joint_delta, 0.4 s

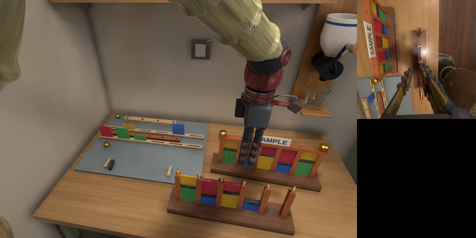R joints 8 4 27 93 0 55 -127, 564 -75 1067, 1 -1 -100, -87 -49 0, 24. Torso joints 217. Base. Camera 119 -228 1490, 61 55 -57, 66 -75 -2

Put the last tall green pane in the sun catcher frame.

R372483506521502494626496 B500500500
